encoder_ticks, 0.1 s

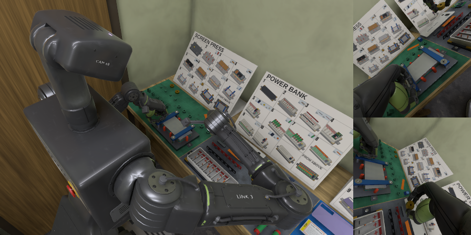R joints 70 40 -82 119 39 -63 44, 466 -48 138, 17 -1 -98, 76 64 13, 18, tips 15 30 124, 24 63 125, 6 63 125, -10 43 56, -22 42 51. L joints -1 18 -3 130 24 -90 4, 385 202 53, -4 -4 -100, -97 26 3, 4, tips 18 -33 106, 19 -59 108, 7 -45 65, -10 -42 57, -22 -42 52. Torso joints 459. Base. Camera -83 -402 862, 49 50 -72, 72 -69 1
2841,2501,1111,3404,2495,1335,2544,18,15,30,124,24,63,125,6,63,125,-10,43,56,-22,42,51,2036,2257,2012,3526,2317,1023,2092,4,18,-33,106,19,-59,108,7,-45,65,-10,-42,57,-22,-42,52,459,0,0,2048

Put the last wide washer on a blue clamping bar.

2841,2501,1111,3404,2496,1335,2544,3,15,40,121,23,58,124,6,58,123,-10,42,56,-21,41,51,2029,2256,2009,3521,2312,1035,2089,0,18,-36,104,19,-55,106,7,-45,65,-10,-42,58,-21,-41,53,459,0,0,2048
